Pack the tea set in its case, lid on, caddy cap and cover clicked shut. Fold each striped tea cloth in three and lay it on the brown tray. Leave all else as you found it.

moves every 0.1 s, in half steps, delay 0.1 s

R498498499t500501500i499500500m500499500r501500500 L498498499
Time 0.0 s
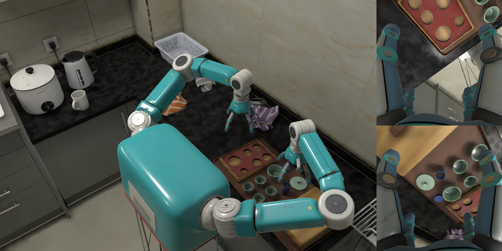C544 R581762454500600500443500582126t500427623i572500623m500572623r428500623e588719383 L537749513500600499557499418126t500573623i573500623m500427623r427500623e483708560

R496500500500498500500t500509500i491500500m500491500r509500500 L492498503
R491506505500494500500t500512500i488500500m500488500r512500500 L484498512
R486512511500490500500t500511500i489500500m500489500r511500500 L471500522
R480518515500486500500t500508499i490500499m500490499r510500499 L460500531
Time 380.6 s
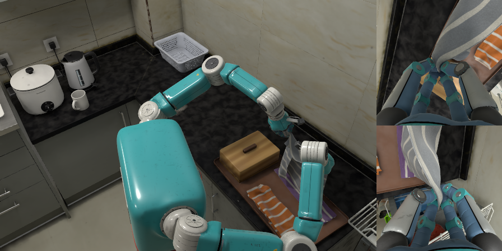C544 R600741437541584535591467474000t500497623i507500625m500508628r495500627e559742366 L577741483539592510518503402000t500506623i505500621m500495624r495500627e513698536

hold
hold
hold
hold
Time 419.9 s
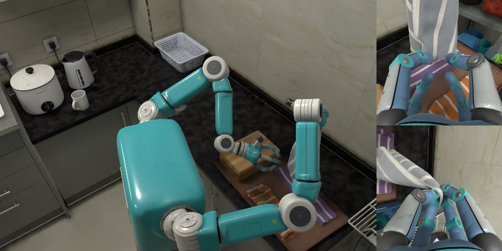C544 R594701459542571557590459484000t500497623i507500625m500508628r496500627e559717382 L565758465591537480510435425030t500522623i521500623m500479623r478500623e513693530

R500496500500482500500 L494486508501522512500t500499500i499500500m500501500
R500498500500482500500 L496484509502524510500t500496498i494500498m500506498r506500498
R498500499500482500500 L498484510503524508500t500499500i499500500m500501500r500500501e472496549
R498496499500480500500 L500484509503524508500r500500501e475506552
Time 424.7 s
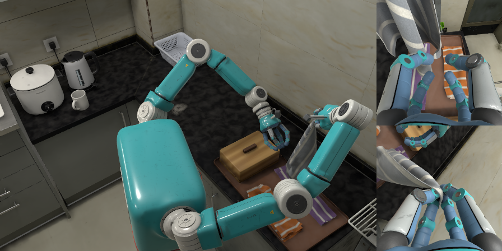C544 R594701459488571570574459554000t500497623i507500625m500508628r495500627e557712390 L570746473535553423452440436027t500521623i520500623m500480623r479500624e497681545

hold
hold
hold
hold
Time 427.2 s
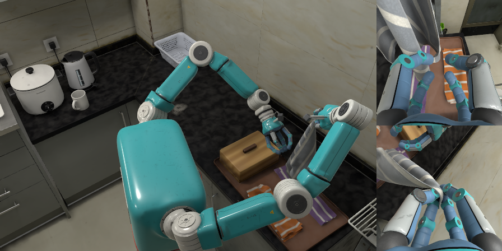C544 R594701459488571570574459554000t500497623i507500625m500508628r495500627e557712390 L573747468535553423452439436027t500521623i520500623m500480623r479500624e500681543

L511502474
L513502475
L513504475
L513504475
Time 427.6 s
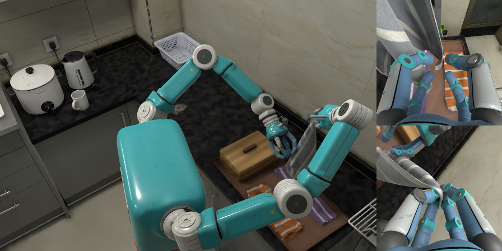C544 R594701459488571570574459554000t500497623i507500625m500508628r495500627e557712390 L576748463535553423452439436027t500521623i520500623m500480623r479500624e503683538

L513504475
L513504475t500501500i502500500m500498500r499500499
L509506480500504500500
L507510488500506500500r499500500
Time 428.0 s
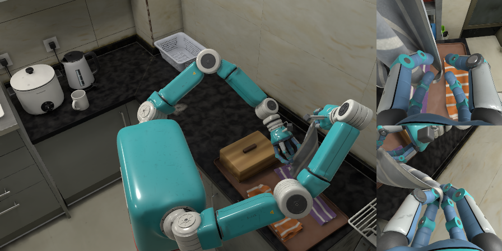C544 R594701459488571570574459554000t500497623i507500625m500508628r495500627e557712390 L579750457535553423452439436028t500521623i521500623m500479623r479500623e507685533

L504518495501508498500
L502524501501510498500
L500526504500512500500
L499526506500514500500
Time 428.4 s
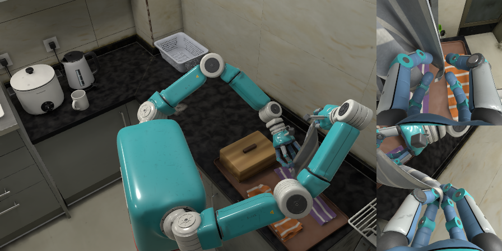C544 R594701459488571570574459554000t500497623i507500625m500508628r495500627e557712390 L580754457530553421447440440030t500521623i522500623m500478623r478500623e510689532

L499524506500514500500
L499522506500514500500
L498518504500512500500
L498514504500510500500
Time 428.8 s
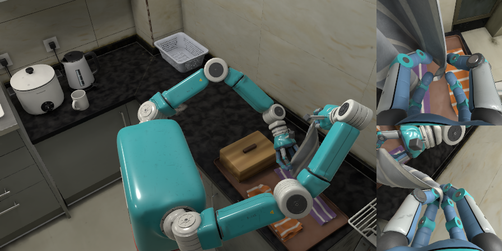C544 R594701459488571570574459554000t500497623i507500625m500508628r495500627e557712390 L580760458521553418441440446030t500522623i522500623m500478623r478500623e513694532

L499510502500508500500
L497506501
L497502501500502500500
hold
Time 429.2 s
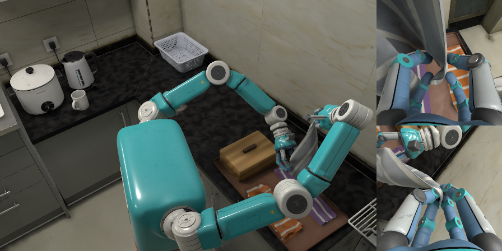C544 R594701459488571570574459554000t500497623i507500625m500508628r495500627e557712390 L580763458517553417439440449030t500522623i522500623m500478623r478500623e515697531

hold
hold
hold
hold
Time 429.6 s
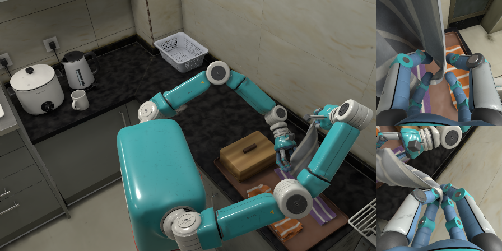C544 R594701459488571570574459554000t500497623i507500625m500508628r495500627e557712390 L580763458517553417439440449030t500522623i522500623m500478623r478500623e515697531

hold
hold
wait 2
L497498501t500498500i498500500m500502500r503500500
L496498500t500495500i496500500m500504500r506500500
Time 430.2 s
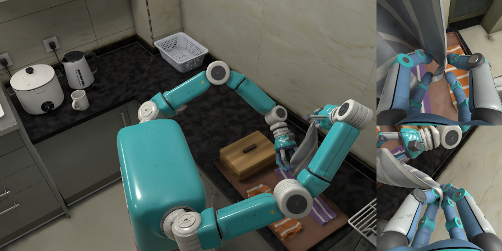C544 R594701459488571570574459554000t500497623i507500625m500508628r495500627e557712390 L580763458517553417439440449030t500521623i522500623m500478623r478500623e515697531

L496498500i496500500
Lt500495500i495500500m500504500r506500500
Lt500495500i495500500m500504500r506500500
Lt500495500i495500500m500504500r506500500
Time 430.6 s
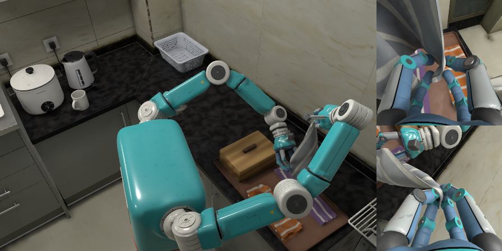C544 R594701459488571570574459554000t500497623i507500625m500508628r495500627e557712390 L579763458517553417439440449020t500516623i517500623m500482623r484500624e515697531

Lt500495500i495500500m500505500r506500499
Lt500495500i495500500m500505500r506500499
Lt500495500i495500500m500505500r506500500
Lt500495500i495500500m500505500r505500500
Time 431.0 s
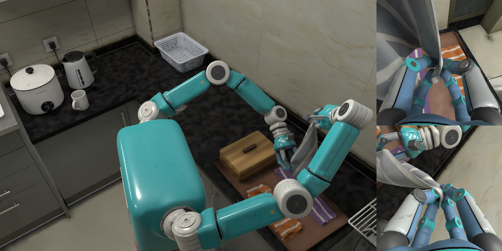C544 R594701459488571570574459554000t500497623i507500625m500508628r495500627e557712390 L579763458517553417439440449009t500510623i512500623m500487623r491500623e515697531

Lt500495500i495500500m500505500r505500500
Lt500494499i494500499m500506499r508500501
Lt500492499i492500499m500507499
Lt500496498i491500500m500508499r509500499
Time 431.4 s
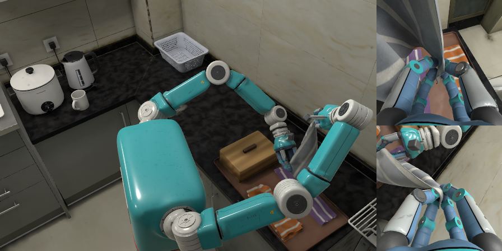C544 R594701459488571570574459554000t500497623i507500625m500508628r495500627e557712390 L579763458517553417439440449006t500508625i511500625m500489625r493500627e515697531

Li494500498m500510500
Li496500497m500511500r507500498
Lt500487494i483500491m500516492r517500492
Lt500474483i465500473m500534471r538500472
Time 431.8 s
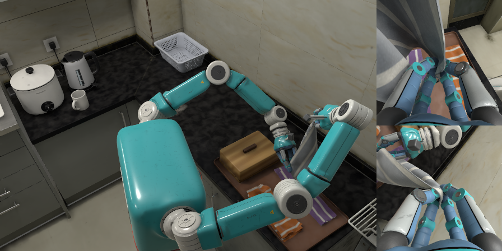C544 R594701459488571570574459554000t500497623i507500625m500508628r495500627e557712390 L579763458517553417439440449004t500508625i510500626m500491628r492500628e515697531

Lt500464470i454500452m500544447r550500447
Lt500462464i452500443m500545441r550500438
Lt500464465m500545443r549500439
Lt500465467m500544446r549500440
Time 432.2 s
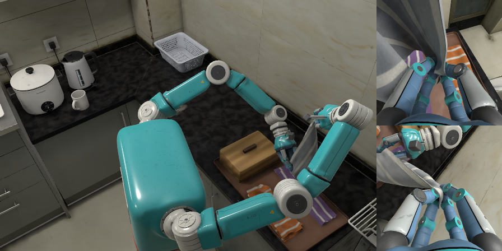C544 R594701459488571570574459554000t500497623i507500625m500508628r495500627e557712390 L580763459517553417439440449000t500504623i509500626m500493625r495500627e515697532

hold
hold
Li452500442
Lm500543447
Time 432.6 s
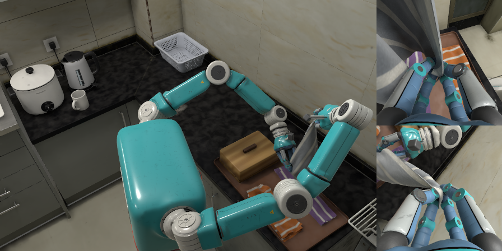C544 R594701459488571570574459554000t500497623i507500625m500508628r495500627e557712390 L579763459517553417439440449000t500504623i509500626m500493624r495500627e515697531

hold
hold
hold
hold
hold
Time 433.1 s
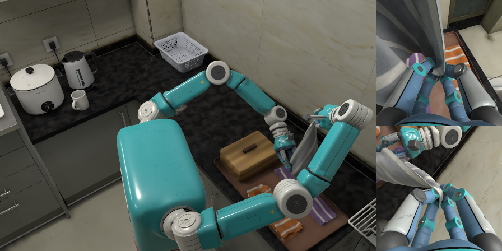C544 R594701459488571570574459554000t500497623i507500625m500508628r495500627e557712390 L579763459517553417439440449000t500504623i509500626m500493625r495500627e515697531

hold
hold
hold
hold
hold
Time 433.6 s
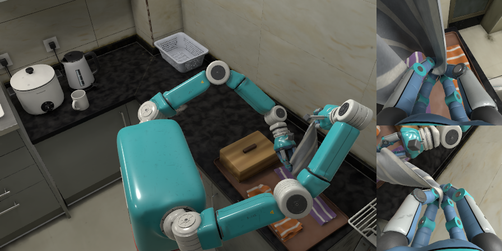C544 R594701459488571570574459554000t500497623i507500625m500508628r495500627e557712390 L579763459517553417439440449000t500504623i509500626m500493624r495500627e515697531

hold
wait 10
R500496496 L497496501501498498500
R501496492498504499500 L497494503502496495500
R503494488498506499500 L496490505504494491500
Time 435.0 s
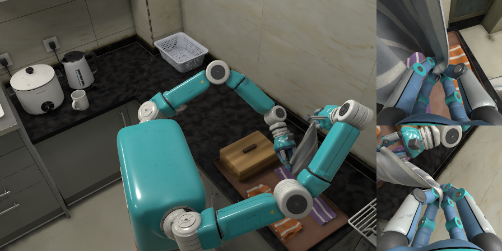C544 R595701458489571570574459553000t500497623i507500625m500508628r495500627e557711390 L579763459519553418439440448000t500504623i509500626m500494624r495500627e515697532

R506494485498508499500 L495488507507492490500
R508494482500510500500 L494486508509488489500
R509494480498512499500 L493484510510486487500
R510494476498512499500 L493482512511486485500
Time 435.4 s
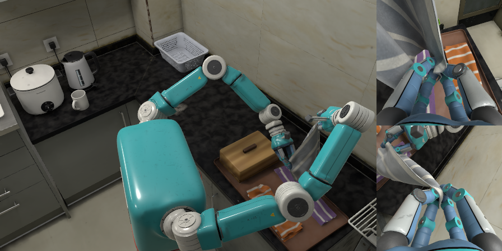C544 R597700455494572570578460549000t500497623i507500625m500508628r495500627e557712388 L579761461529556422439448440000t500504623i509500626m500494624r495500627e512693534

R511494474498514499500 L494480515514484484500
R512496473498516499500 L492480514515482485500
R513496471496516498500 L493480512515484485500
R512498473496516498500 L494480513515484485500t500466467
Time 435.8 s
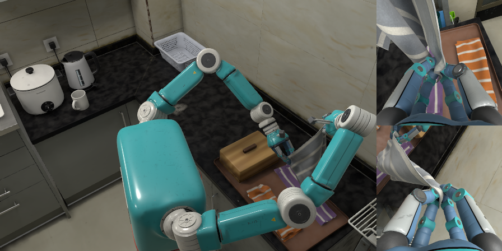C544 R600700449502573569582460540000t500497623i507500625m500508628r495500627e558712383 L578757464544559433442462428000t500504623i509500626m500494624r495500627e507687537

R511502474497516501500 L494482513516482488500
R511504474497516501500 L493482512518482488500
R511504474498516499500 L493482512520484489500
R509508475498516499500 L494482513521484492500
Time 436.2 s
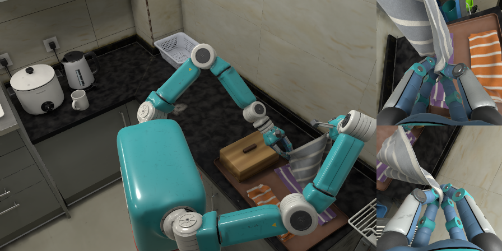C544 R603701443510574566587461531000t500497623i507500625m500508628r495500627e558714379 L577754467558562447448477417000t500504623i509500626m500494624r495500627e502681536

R509512475497516501500 L495482511521484492500
R507512475496516500500 L493482510520484494500
R505514478496516498500 L492482514521482496500e476460441
R505516478498518499500 L494482515521482496500e474462434
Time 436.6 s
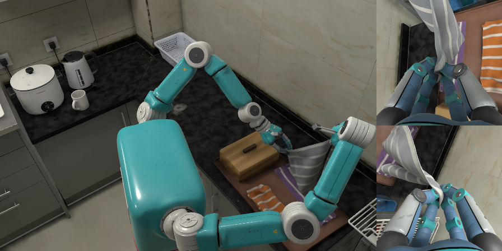C544 R605704438518576563590461521000t500497623i507500625m500508628r496500627e559717374 L577751471567566464458493409000t500504623i509500626m500494624r495500627e497671526

R505520478497518501500 L494484513523484497500e473468427
R504524480497516501500 L496486514522484499500e469472416
R503526484497516501500 L495484515523484502500e466476404
R503526484497518501500 L494482513523484502500e465482401
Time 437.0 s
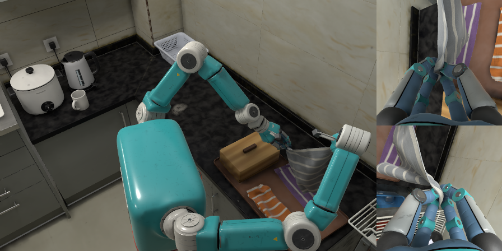C544 R607710433525577558592462510000t500497623i507500625m500508628r496500627e559721369 L576748474571569484470509405000t500504623i509500626m500494624r495500627e491664511

R501528483497518501500 L496482514521482503500e476492430
R499532487497518501500e497520472 L496486514520482504500e497500486
R500536489497518501500e498522475 L495488515520484509500e512506523
R498538490497518501500 L496488518519484511500e519508530
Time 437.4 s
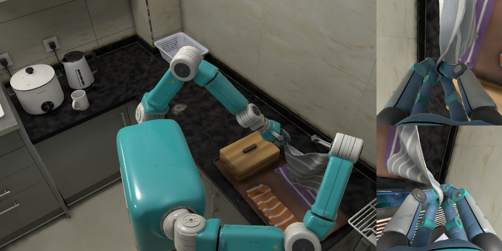C544 R608717430533578553593463498000t500497623i507500625m500508628r496500627e559726364 L575745478570572505481524405000t500504623i509500626m500494624r495500627e486662498

R495540491497518501500 L495486515519484511500e522512525
R494538493497518501500 L496486514519484511500e523514521
R493540497497518503500 L496488514517486512500e525516518
R495538498497516501500 L496490514515486511500e523516517
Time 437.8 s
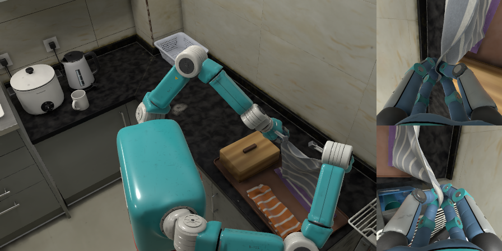C544 R607726428539580546592464486000t500497623i507500625m500508628r496500627e558732360 L575743482561575523490537407000t500504623i509500626m500494624r495500627e490664504

R492534499497514501500 L497490512513488510500e524518515
R492530499497514501500 L498490510510490511500e519516511
R493528501497512501500 L498492510509490510500e516514507
R493524501499510502500 L498494510508492508500e515512506
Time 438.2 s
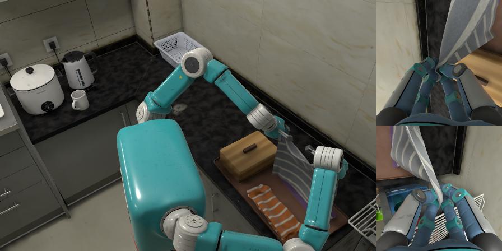C544 R606735428543581540590464477000t500497623i507500625m500508628r496500627e558737358 L574742485552578535494544410000t500504623i509500626m500494624r495500627e495667507

R493520501499508502500 L497494507506494507500e511510505
R495514502500506500500 L498494505504494506500
R496512500500506500500 L498494504503496503500
R496508500 L498494504503498503500
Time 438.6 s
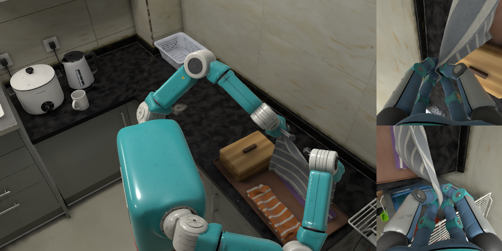C544 R605739429544582537589464472000t500497623i507500625m500508628r496500627e557739357 L574741487546579540496547412000t500504623i509500626m500494624r495500627e498670508

R496506500499502502500
L497496501502498501500
R498498499500502500500
hold
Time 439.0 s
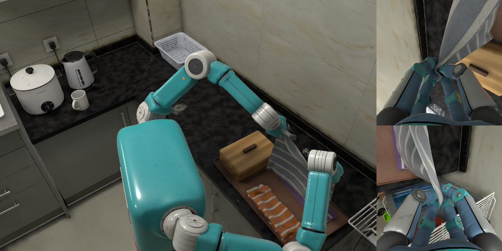C544 R605741429544582536589465470000t500497623i507500625m500508628r496500627e557740357 L574741487545579542497548412000t500504623i509500626m500494624r495500627e498670507

hold
hold
hold
hold
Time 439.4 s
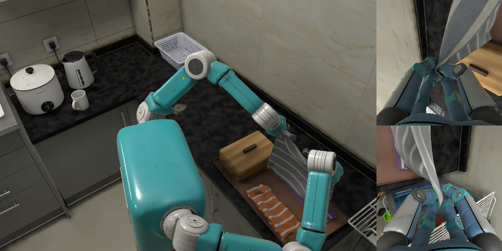C544 R605741429545582536589465470000t500497623i507500625m500508628r496500627e557740357 L574741487545579542497548412000t500504623i509500626m500494624r495500627e498670507

hold
hold
hold
hold
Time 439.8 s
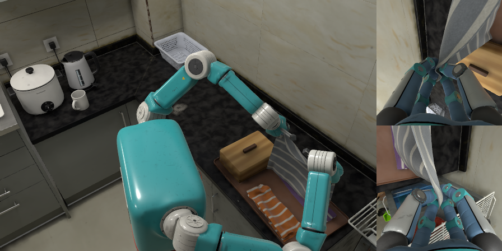C544 R605741429545582536589465470000t500497623i507500625m500508628r496500627e557740357 L574741487545579542497548412000t500504623i509500626m500494624r495500627e498670507

hold
hold
hold
hold
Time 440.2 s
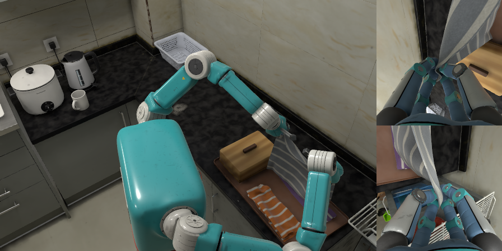C544 R605741429545582536589465470000t500497623i507500625m500508628r496500627e557740357 L574741487545579542497548412000t500504623i509500626m500494624r495500627e498670507

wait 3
R498500499500502500500 L500500500500502500500
R498502499500504500500 L501502503502506501500
R500506500502508501500 L502504505502508501500
R500508500502510501500 L504506506502510501500
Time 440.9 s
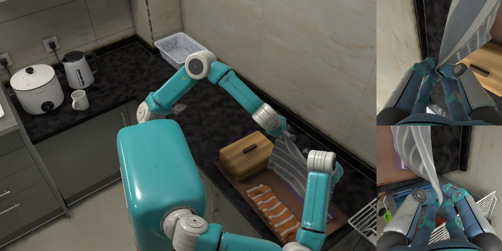C544 R605741429545582535588465469000t500497623i507500625m500508628r496500627e557741357 L574741487545579541495549413000t500504623i509500626m500494624r495500627e498670508

R497510501502512501500 L506508507502512501500
R497510501504514502500 L506510507501514503500
R498510499504514502500 L506510507503514503500
R498510499503512503500 L507508505504514502500
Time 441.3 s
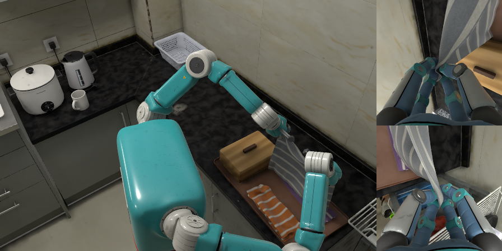C544 R605744429547582533585466460000t500497623i507500625m500508628r496500627e557742357 L576744489548579538487549414000t500504623i509500626m500494624r495500627e499671510

R498510499501512503500 L505508504502512501500
R500508500502512501500 L504506506502510501500m500542448
R500506500502510501500 L502506505502508501500
R498504499502506501500 L503504503502508501500
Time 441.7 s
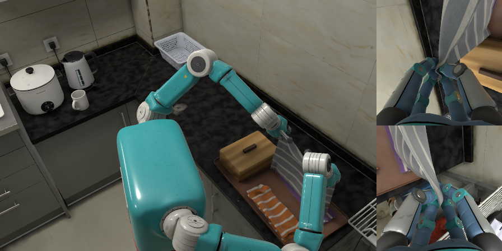C544 R606747429549582530582469452000t500497623i507500625m500508628r496500627e557744358 L578746490550579535479551416000t500504623i509500626m500494624r495500627e500672513

R498502499502504501500 L502502501502506501500
R498502499502504501500 L500500500502504501500
R498500499
hold
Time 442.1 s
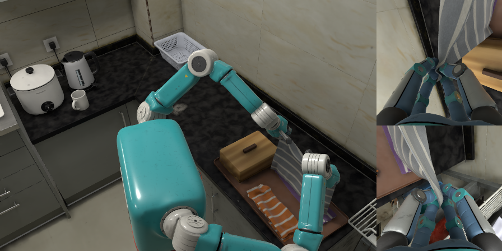C544 R606748428549582529580470448000t500497623i507500625m500508628r496500627e557745358 L578747490551579534475552418000t500504623i509500626m500494624r495500627e501672514

L497496501
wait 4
R500500500 L502500501
R502504501 L505504502
R505510504 L507510503
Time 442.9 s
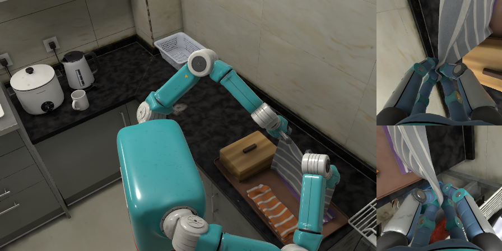C544 R606749429549582529580470448000t500497623i507500625m500508628r496500627e557745358 L579747491551579534475552418000t500504623i509500626m500494624r495500627e501673514

R507512505 L508512506
R507514505 L508514506
R503514503 L505516502
R498516499499500497500 L497516497498500499500
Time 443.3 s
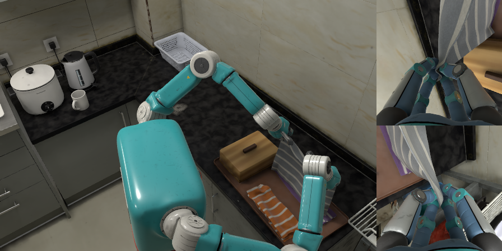C544 R608752429549582528580470448000t500497623i507500625m500508628r496500627e557747359 L581750492551579534475552418000t500504623i509500626m500494624r495500627e503675514

R493514497500498496500 L489514495497498497500
R490514493500494496500 L484512493498494495500
R488512493498490495500 L482512490496492494500
R488512493497490492500 L483512488496492494500
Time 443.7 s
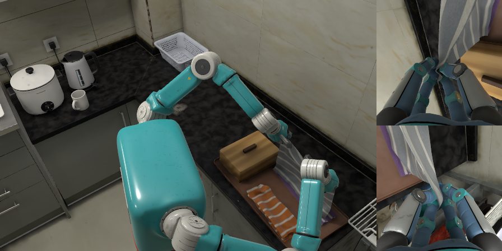C544 R607756429551581529580468450000t500497623i507500625m500508628r496500627e556750357 L579754491552578534478551417000t500504623i509500626m500494624r495500627e503675513

R488512493497492492500 L481510489496492494500
R488510493498494495500 L481510489498494495500
R488508493500496496500 L481508489499496497500e495494481
R488508493501498498500 L481508489
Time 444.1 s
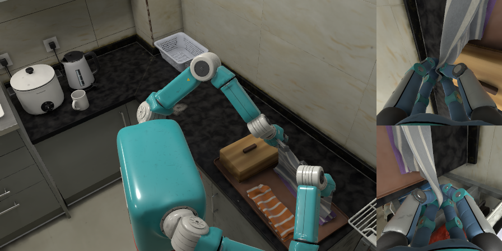C544 R605759428553579531582463456000t500497623i507500625m500508628r495500627e554752353 L576757489554577535485549414000t500504623i509500626m500494624r495500627e503674510

R487508490 L481508489
R488508493 L481508489
R488506493 L482506490
R490504493 L486504492
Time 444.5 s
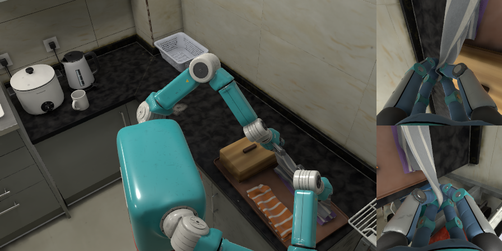C544 R602761426553579531582462457000t500497623i507500625m500508628r495500627e552754350 L572760487553577535485549414000t500504623i509500626m500494624r495500627e502673507

R493502497 L487504494
R496500498
hold
hold
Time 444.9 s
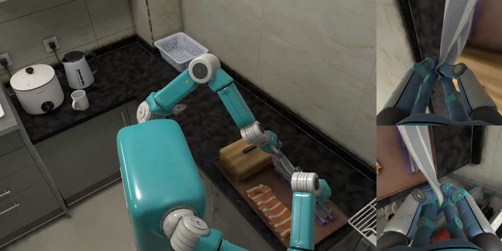C544 R601763425553579531582462457000t500497623i507500625m500508628r495500627e552755349 L570761485553577535485549414000t500504623i509500626m500494624r495500627e501673506

hold
hold
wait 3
R499494502 L502494501
R503490503 L505490502
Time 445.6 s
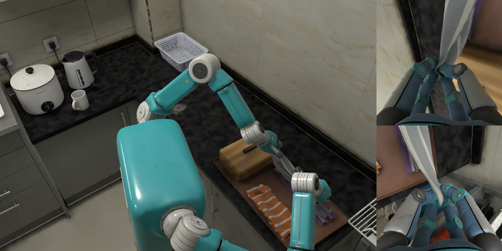C544 R601763425553579531582462457000t500497623i507500625m500508628r495500627e552755349 L570761485553577535485549414000t500504623i509500626m500494624r495500627e501673506

R507486505 L510486507
R508482506 L513484510
R510480507 L515482511
R512480507 L518478510
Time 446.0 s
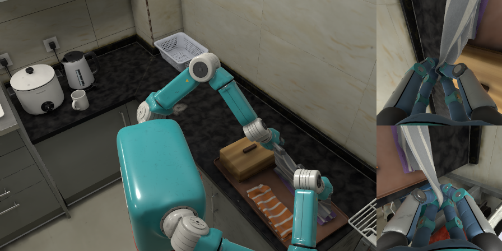C544 R603760426553579531582462457000t500497623i507500625m500508628r495500627e553754351 L573759487553577535485549414000t500504623i509500626m500494624r495500627e501673507

R514478508 L519476511
R515478511501502503500 L520478513502502501500
R517478512500506504500 L520480513503506503500
R517478512502508505500 L521480511504508506500
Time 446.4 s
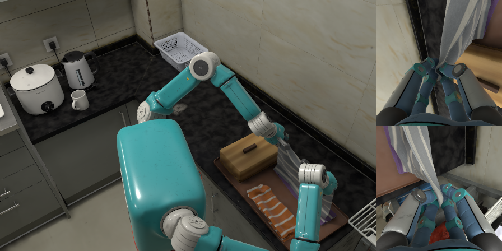C544 R606756428552580531582464456000t500497623i507500625m500508628r496500627e555751354 L577754490553577535484550415000t500504623i509500626m500494624r495500627e502674510

R517478512502510505500 L520480513504508506500
R517480512502510505500 L521480511504508506500
R517482512502508505500 L519482511503508503500
R516486509 L517486512503506503500
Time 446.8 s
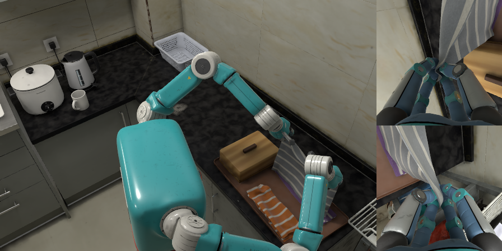C544 R611752431550582529580468449000t500497623i507500625m500508628r496500627e557747360 L582751492551579534476551417000t500504623i509500626m500494624r495500627e503675514

R514490508501502503500 L513490510
R512492507 L510492507
R508494506 L509494504
L505496502
